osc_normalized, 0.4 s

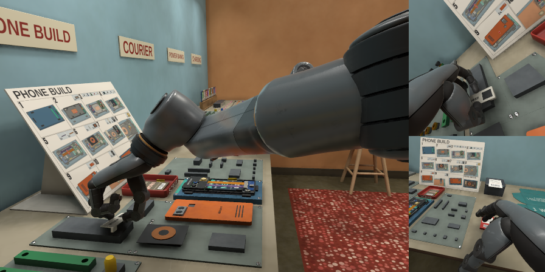R 456 -327 910, 4 52 -85, 100 -8 0, 96, tips 17 -13 122, 29 106 123, 6 107 125, -18 107 121. L 687 214 827, 3 13 -99, -98 -21 -6, 8, tips 17 -29 107, 25 -62 109, 6 -44 71, -13 -40 63. Base. Camera 404 633 1083, 26 -94 -21, -97 -26 -3

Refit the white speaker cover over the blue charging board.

[0.000, 0.000, 0.000, 0.000, 0.000, 0.000, -1.00, 0.000, 0.000, 0.000, 0.000, 0.000, 0.000, 0.000, 0.000, 0.000, 0.000, 0.000, 0.000, -0.001, 0.001, 0.019, 0.000, 0.000, 0.000, 0.87, 0.000, 0.000, 0.000, 0.000, 0.000, 0.000, 0.000, 0.000, 0.000, 0.000, 0.000, 0.000, 0.000, 0.000, 0.000]
